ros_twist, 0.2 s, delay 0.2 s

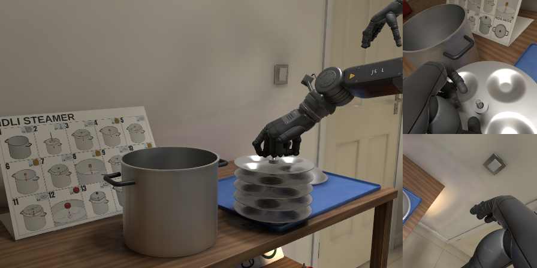R 435 42 459, 0 0 -100, 100 0 0, 96, tips 15 -12 123, 21 106 124, 4 106 125, -13 107 122, -28 104 102. L 385 623 168, 30 -17 -94, -48 -88 0, 24, tips 16 -20 107, 16 -75 108, 7 -44 71, -10 -40 62, -22 -39 56. Base. Camera -234 1372 403, 76 -63 -18, -64 -77 0

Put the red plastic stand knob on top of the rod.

right_twist: {linear: {x: 0.000, y: 0.000, z: 0.000}, angular: {x: 0.00, y: 0.00, z: 0.00}}
right_gripper: {position: 0.096}
right_thumb: {thumb_x: 0.000, thumb_y: 0.000, thumb_z: 0.000}
right_index: {index_x: 0.000, index_y: 0.000, index_z: 0.000}
right_middle: {middle_x: 0.000, middle_y: 0.000, middle_z: 0.000}
right_ring: {ring_x: 0.000, ring_y: 0.000, ring_z: 0.000}
right_little: {little_x: 0.000, little_y: 0.000, little_z: 0.000}
left_twist: {linear: {x: -0.012, y: 0.005, z: 0.017}, angular: {x: 0.00, y: 0.00, z: 0.00}}
left_gripper: {position: 0.021}
left_thumb: {thumb_x: 0.000, thumb_y: 0.000, thumb_z: 0.000}
left_index: {index_x: 0.000, index_y: 0.000, index_z: 0.000}
left_middle: {middle_x: 0.000, middle_y: 0.000, middle_z: 0.000}
left_ring: {ring_x: 0.001, ring_y: 0.000, ring_z: 0.007}
left_little: {little_x: -0.002, little_y: 0.002, little_z: 0.006}
cmd_vel: {linear: {x: 0.000, y: 0.000}, angular: {z: 0.00}}
